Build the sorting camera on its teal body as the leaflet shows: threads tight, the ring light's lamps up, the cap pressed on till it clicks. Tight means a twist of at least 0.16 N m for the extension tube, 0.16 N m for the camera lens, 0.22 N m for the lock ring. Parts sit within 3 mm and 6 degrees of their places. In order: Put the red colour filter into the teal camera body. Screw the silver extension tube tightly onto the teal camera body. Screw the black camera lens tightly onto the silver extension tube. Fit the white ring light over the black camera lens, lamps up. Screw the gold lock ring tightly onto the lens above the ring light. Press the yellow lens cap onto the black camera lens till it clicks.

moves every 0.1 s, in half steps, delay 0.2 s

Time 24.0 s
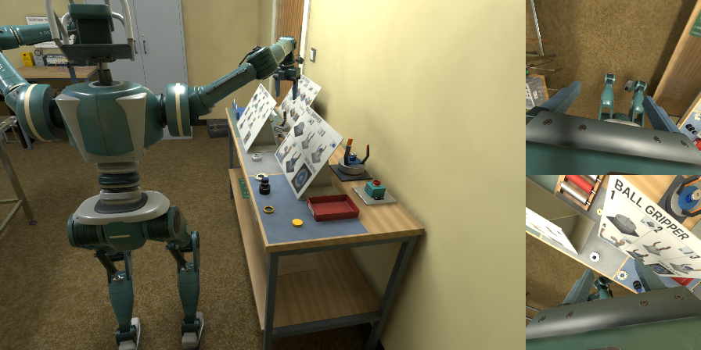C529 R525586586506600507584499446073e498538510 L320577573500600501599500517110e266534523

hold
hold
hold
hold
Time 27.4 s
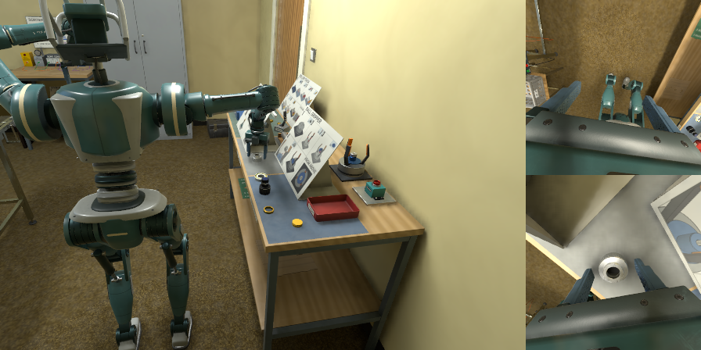C529 R497665591500600500596500472073e505572526 L318577572500600501598500518110e264534521

hold
hold
R500498500500500500494
hold
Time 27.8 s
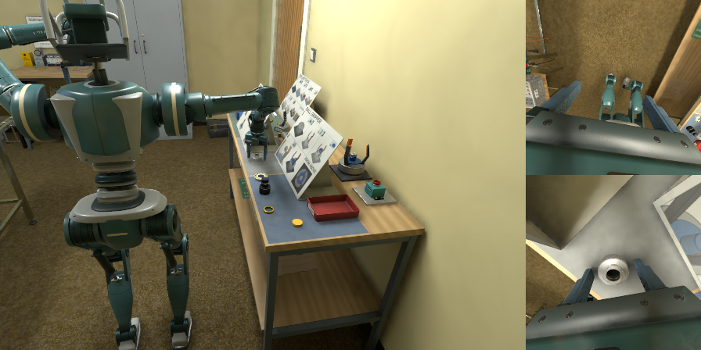C529 R497666591500600500596500472073e505573526 L318577572500600501598500518110e264534521

R500500500500500500494
hold
R500500500500500500494
hold
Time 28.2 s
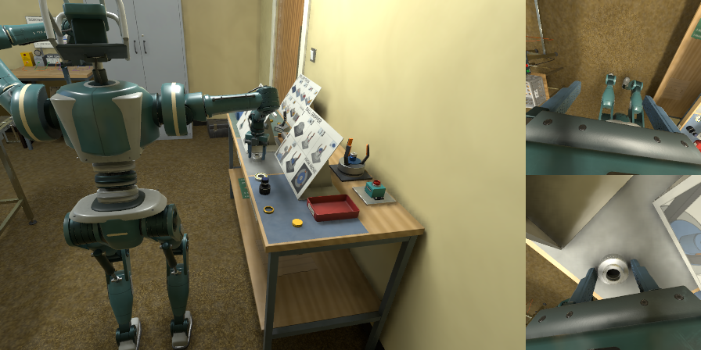C529 R497666591500600500596500472061e505573526 L318577572500600501598500518110e264534521

R500500500500500500494
hold
R500500500500500500494
hold
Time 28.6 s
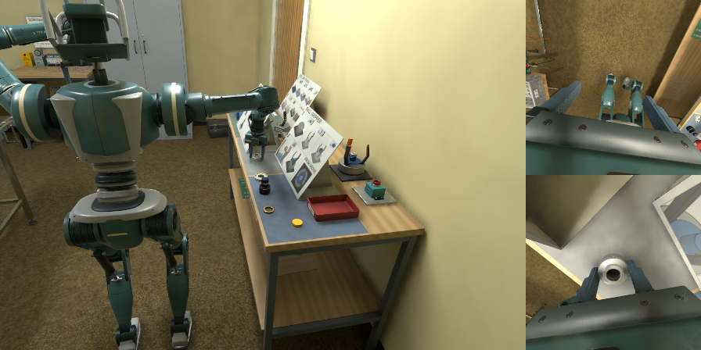C529 R497666591500600500596500472050e505573526 L318577572500600501598500518110e264534521

hold
hold
R500472500500504500500
R500438500500510500500
R500406500500516500500
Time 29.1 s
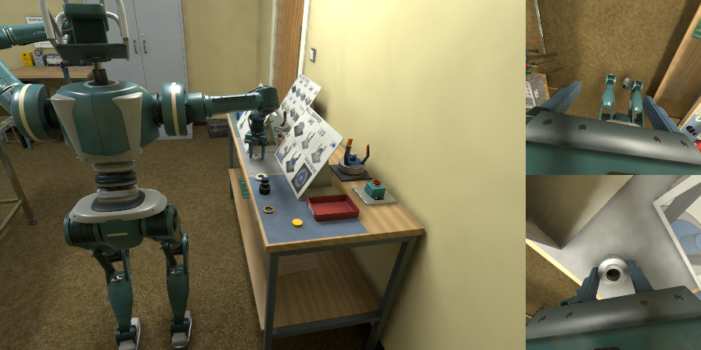C529 R497664591500600500596500471050e505571526 L318577572500600500598500518110e264534521

R498390499500518500500
R500378500500520500500
R499376497499520502500
R498376499499520502500
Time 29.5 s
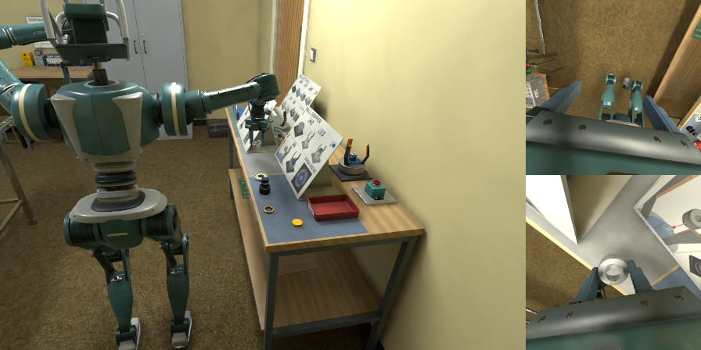C529 R497637591500600500590500457050e504557521 L318577572500600500598500518110e264534521

R498378499500522500500
R500378500500522500500
R500378500500520500500
R500382500498520499500
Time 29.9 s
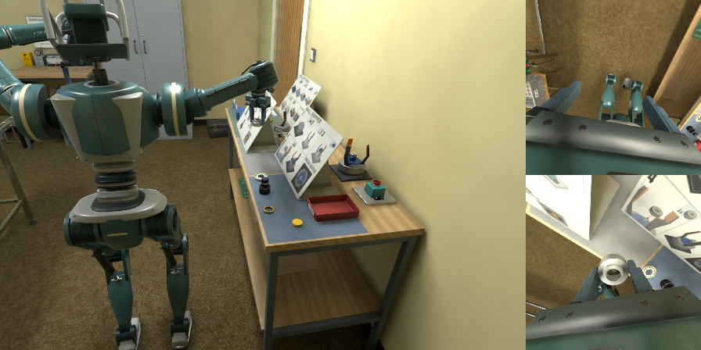C529 R497613591500600501583500444050e501548516 L318577572500600500598500518110e264534521

R500388500497518501500e477458503
R500410500499514502500e477462503
R498438499500510500500
R500468500
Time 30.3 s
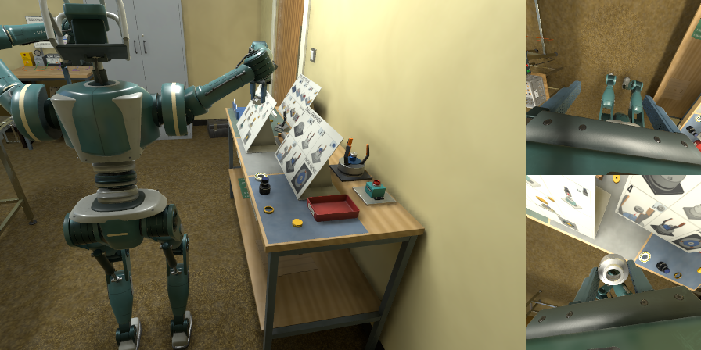C529 R497589591500600500575500433050e496539516 L318577572500600500598500518110e264534521

R502490501500502500500
hold
hold
hold
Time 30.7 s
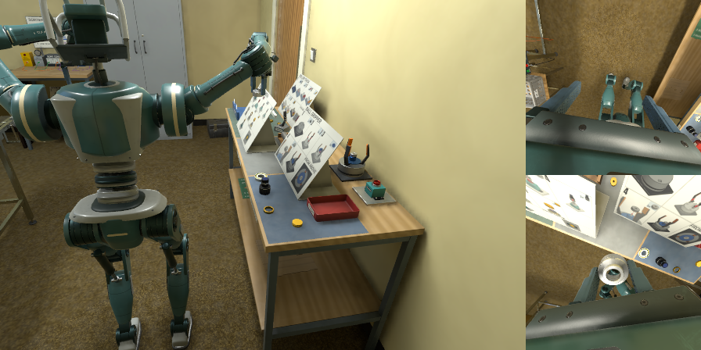C529 R497585591500600500573500431050e495537516 L318577572500600501598500518110e264534521

hold
B499498500
B495495499
R500500500 B488489497
B482483496
B477478495
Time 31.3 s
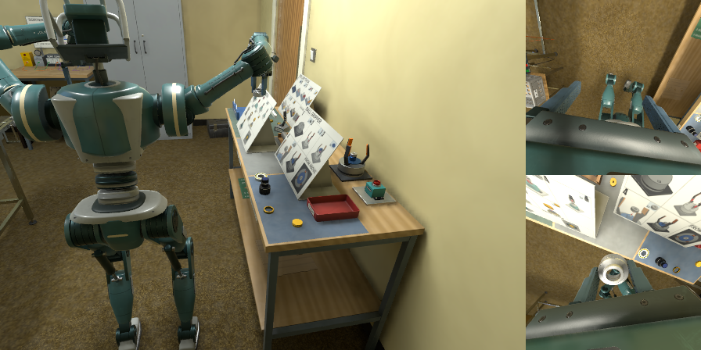C529 R499585590500600499573499431050e498537514 L319577571500600500598500518110e267534520

B473474494
B469470494
B466468493
B464466492
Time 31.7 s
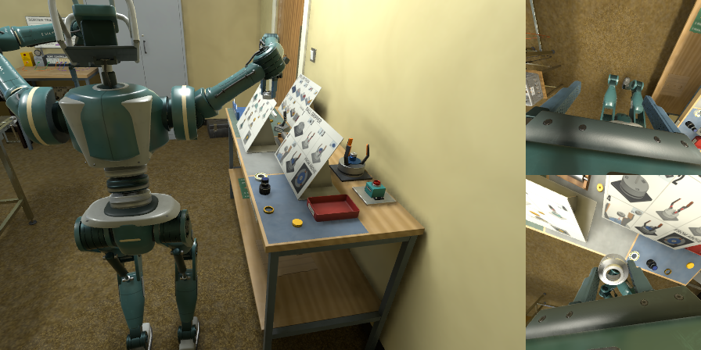C529 R512585579500600500572500430050e511537502 L333577564500600500599500516110e280534512

B464465492
B465466493
B465467493
B467469493
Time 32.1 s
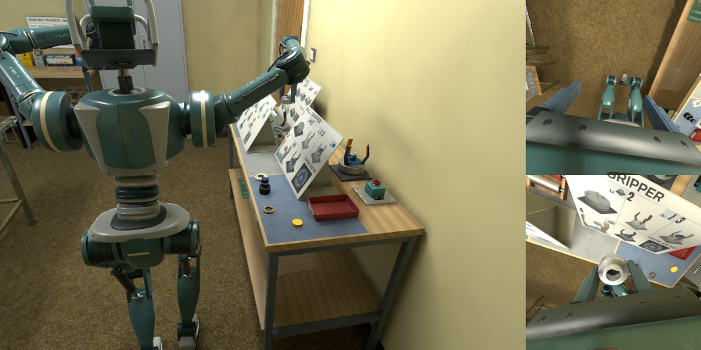C529 R532585563500600500570500429050e530537486 L353577551500600501599500514110e299534502

B471472493
B475475494
B479479495
B484485497
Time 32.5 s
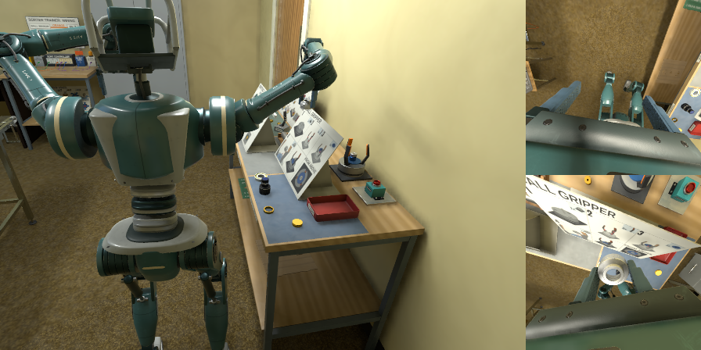C529 R550585548500600500568500427050e545537472 L370577541500600501599500512110e314534492

B490491498
B496496499
hold
hold
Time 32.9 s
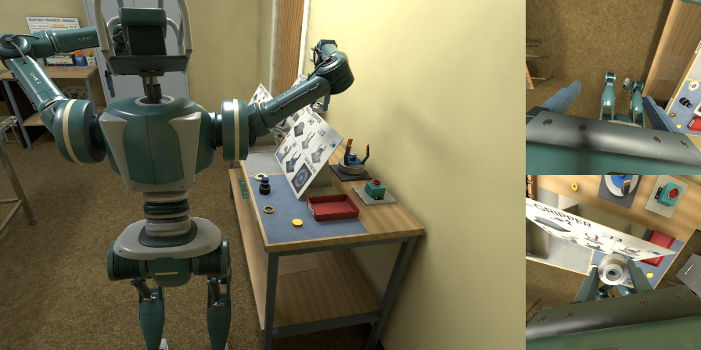C529 R557585541500600500568500426050e550537467 L377577536499600501599500511110e320534489

hold
hold
hold
R527510489500504500500
R557522476500508500500
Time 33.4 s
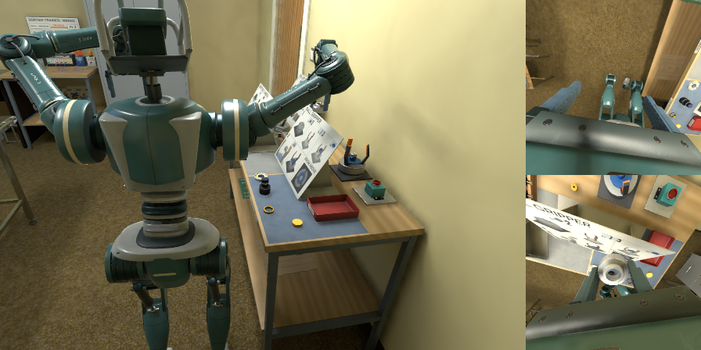C529 R557585542500600500568500426050e550537467 L377577536500600501599500511110e320534489

R585532465500512500500
R602540458500516500500
R611546457500516500500
R611548457500516500500
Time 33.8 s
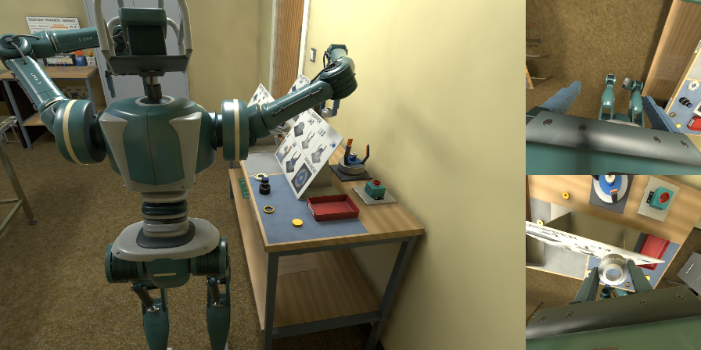C529 R571591536500600500562500422050e553543462 L377577536500600501599500511110e320534489

R612552455501518498500
R607556456499518497500
R605564457499518497500
R601572460501518498500
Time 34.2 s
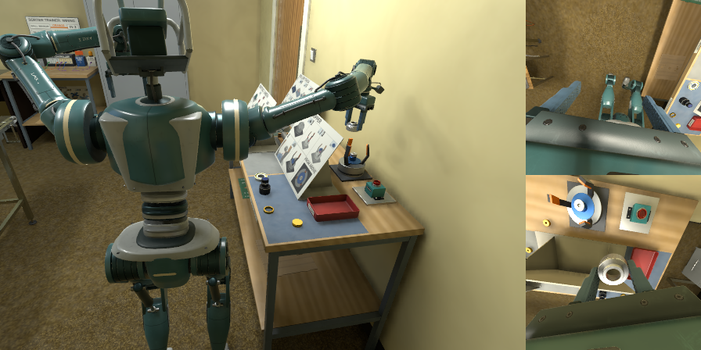C529 R596602527499600500552501414050e557551463 L377577536500600501599500511110e320534489

R594580463501520498500
R584590468499520497500
R564604474499520497500
R545610482499518497500
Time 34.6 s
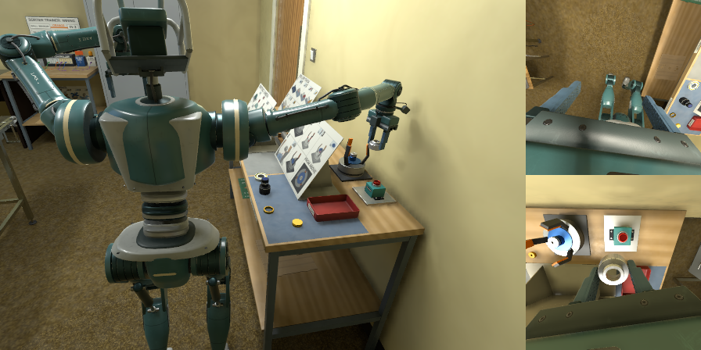C529 R617618518499600501539501408050e560563470 L377577536500600501599500511110e320534489

R524590492501514498500
R509564499500510500500
R502534501
R500514500
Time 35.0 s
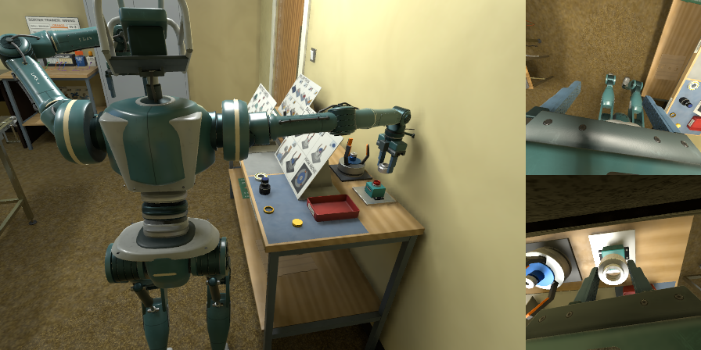C529 R625640515500600500528500404050e561575476 L377577536500600501599500511110e320534489

R500504500
hold
hold
hold
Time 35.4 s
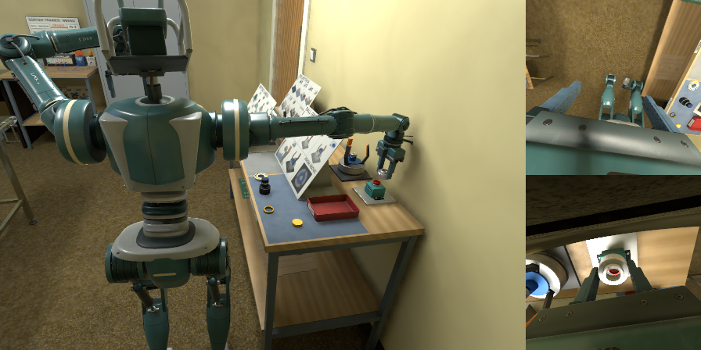C529 R625643515500600500527500404050e561576476 L377577536500600501599500511110e320534489

hold
R485508499
R472520496
R474526495
R486524497500500500500
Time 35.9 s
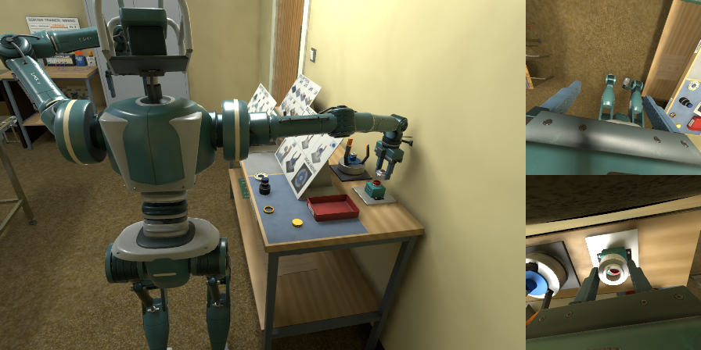C529 R622645514500600500527500404050e561571473 L377577536500600501599500511110e320534489

R494520500
R498514499
R500512500
R500512500
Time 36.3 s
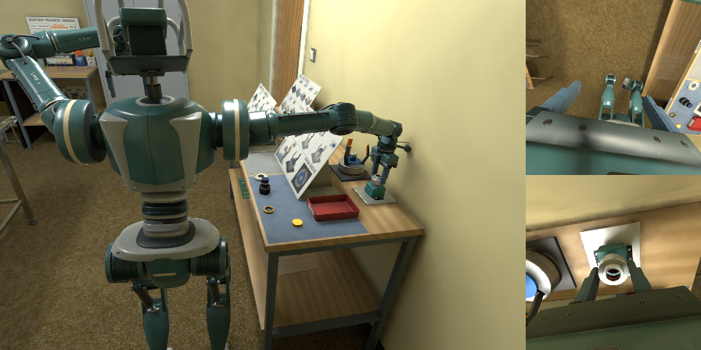C529 R620650514500600500527500404050e561571473 L377577536500600501599500511110e320534489

R500510500
R500508500
R500504500
hold
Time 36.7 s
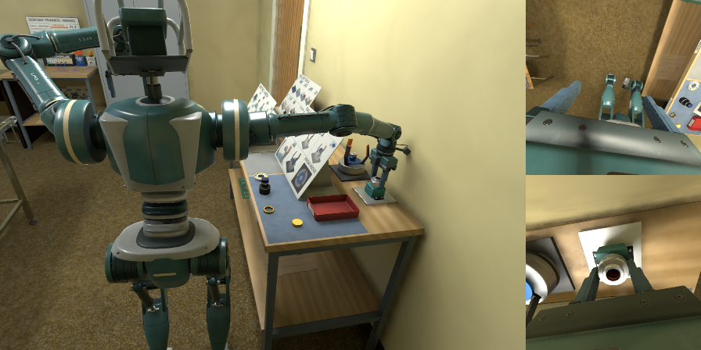C529 R620652514500600500527500404050e562572473 L377577536500600501599500511110e320534489

hold
R500504500500548500500
R500504500500598500500
R500504500500614500500
R500504500500614500500
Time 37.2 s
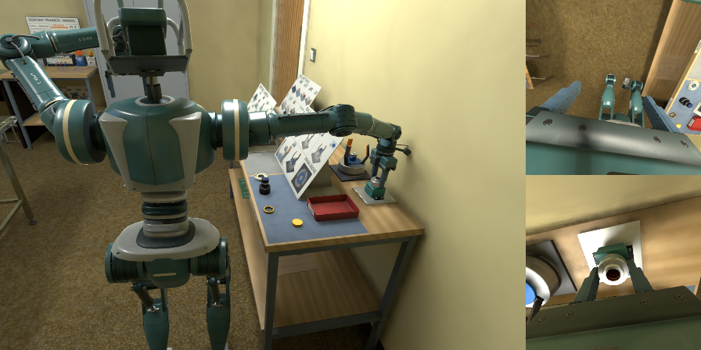C529 R620652514500600500502500400050e561572473 L377577536500600501599500511110e320534489

R500502500500616500500
R500502500499616502500
R500502500501616503500
R500502500502614501500
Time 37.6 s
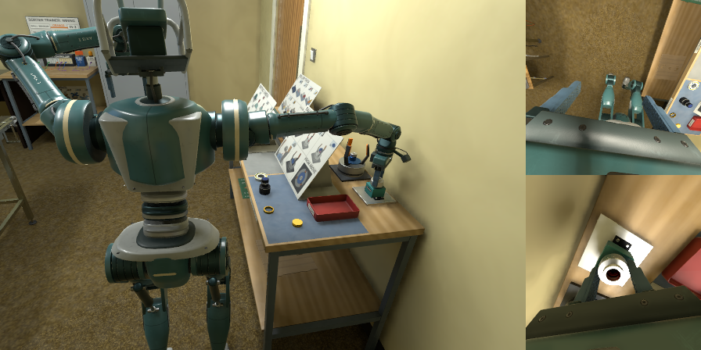C529 R620652514500600500425500434050e561571474 L377577536500600501599500511110e320534489

R500502500500614500500
R500502500499614502500
R500502500501614503500
R499502502501614503500
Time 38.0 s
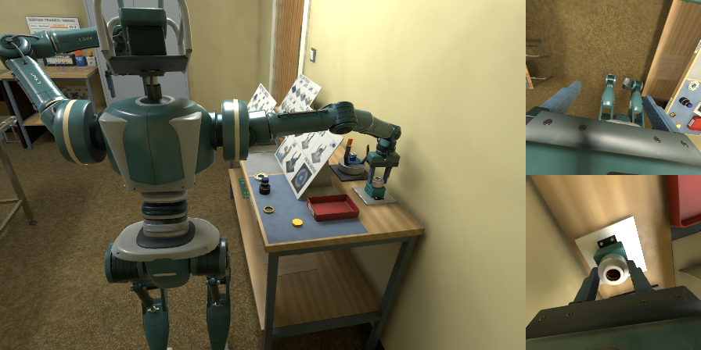C529 R620652514500600500401500515050e561570475 L377577536500600501599500511110e320534489

R499502502501614503500
R499502502503618503500
R502500501507620509500
R502500501510626512500
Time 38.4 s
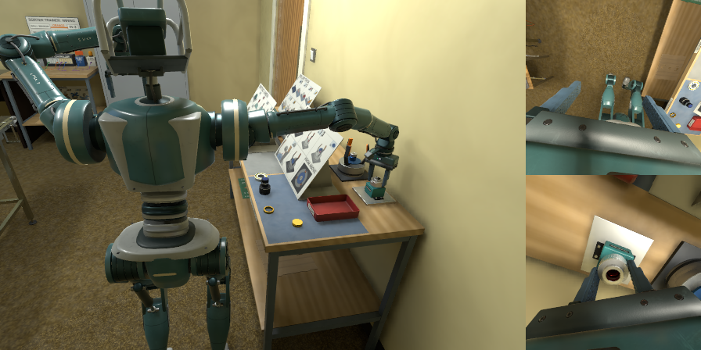C529 R620652514505600498445504583050e561567475 L377577536500600501599500511110e320534489

R504500501509626512500
R503500499505618510504
R504500499501616503500
R504500499500616500500
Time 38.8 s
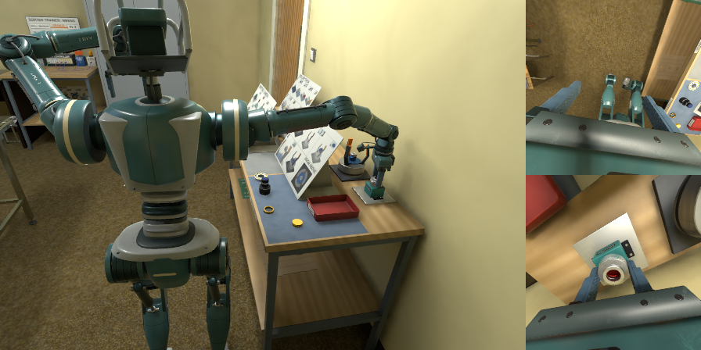C529 R619652514500600500532500595049e561568476 L377577536500600501599500511110e320534489

R504500499500616500500
R504500499500614500500
R504500499500614500500
R504500499499616502500
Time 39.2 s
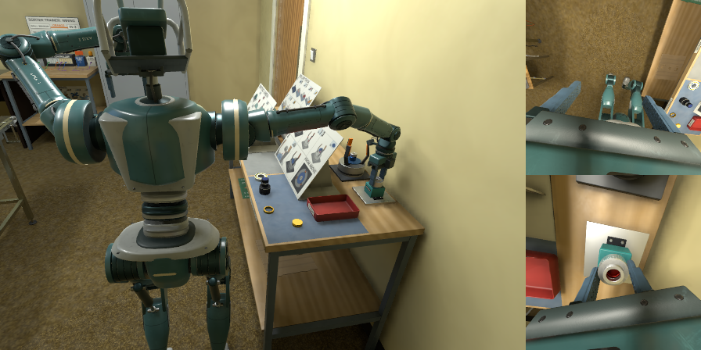C529 R619652514500600500593500537048e560567478 L377577536500600501599500511110e320534489

R504500499501616503500
R504498501502606501500e499498502
R504498501500566500500
R504498501500522500500
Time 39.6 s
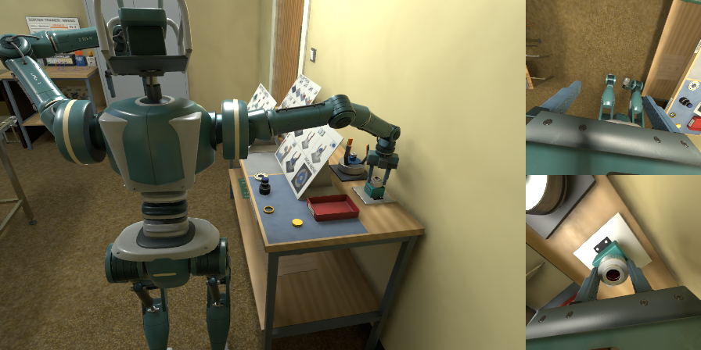C529 R619652514500600500588500453048e560567479 L377577536500600501599500511110e320534489

hold
hold
R504498501503500499511
hold
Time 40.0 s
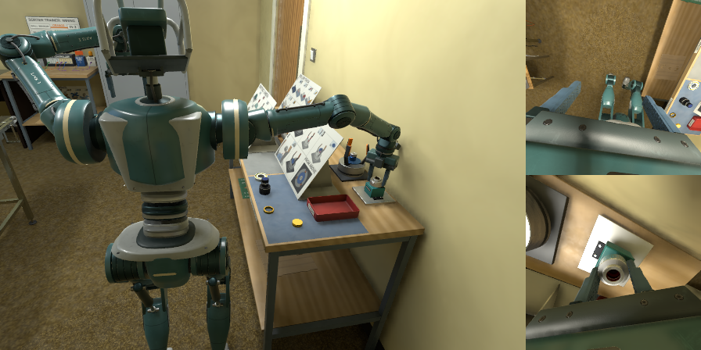C529 R619652514500600499577500437048e560567480 L377577536500600501599500511110e320534489

hold
hold
R500500500500492500500
R501500498498452499500
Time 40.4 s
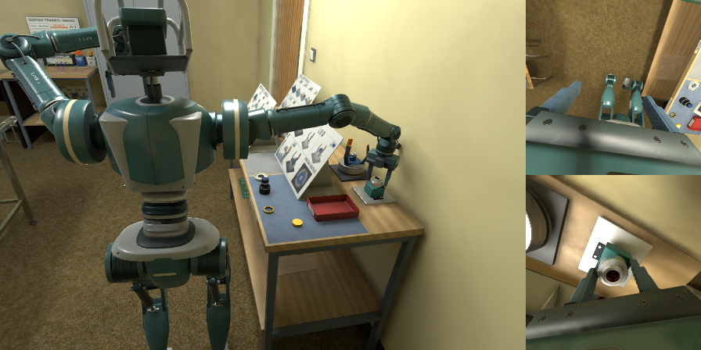C529 R620652514500600500577500437059e560567479 L377577536500600501599500511110e320534489

R501500498498408499500
R500500500500390500500
R500500500500386500500
R500500500501384498500
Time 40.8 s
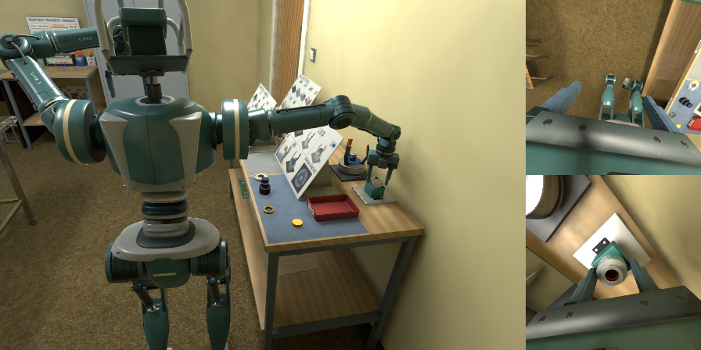C529 R620652514500600500599500489059e560568478 L377577536500600501599500511110e320534489

R500500500501386498500
R500500500498386499500
R499500497498384499500
R500500500501384498500
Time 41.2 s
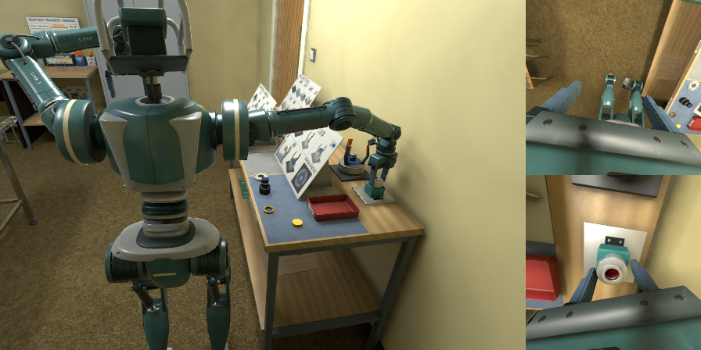C529 R620652514500600500572500569059e561569477 L377577536500600501599500511110e320534489

R500500500501386498500
R500502500500388500500
R500502500500386500500
R505500504495378502500
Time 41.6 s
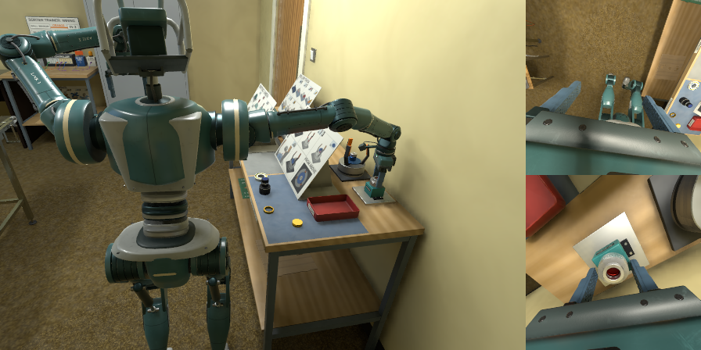C529 R619652513502600502496498600059e561568475 L377577535500600501599500511110e320534489

R504500506487372506500
R505508504499500502500
R501506503
hold
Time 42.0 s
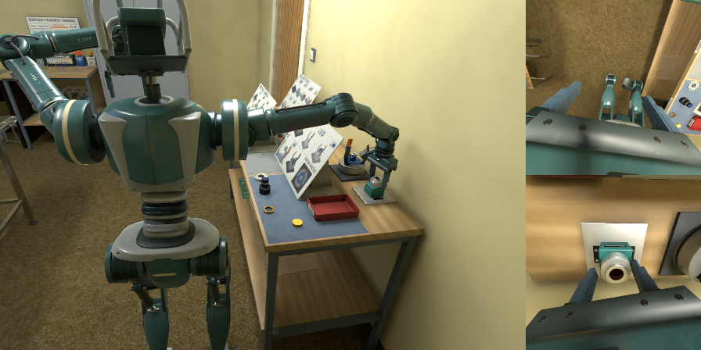C529 R621653514509599507459497591059e560563473 L377577536500600501599500511110e320534489

hold
R498504499495498507500
R498504499
R496502499
R496502499495500507519
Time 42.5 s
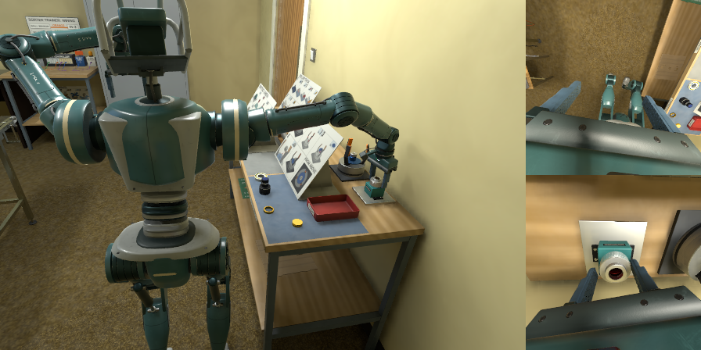C529 R621652514508599507458497591059e560564473 L377577536500600501599500511110e320534489

R497502497
hold
hold
R496502499498498506500
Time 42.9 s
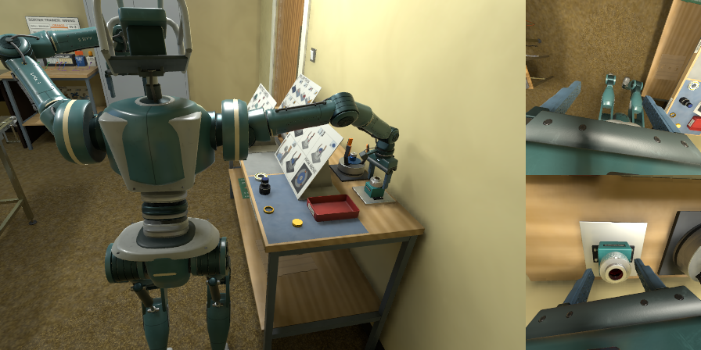C529 R620652514507600506458497591078e560564473 L377577536500600501599500511110e320534489

R485504499494492511500
R475504498488480515500
R475502498489456513500
R484498496491432507500
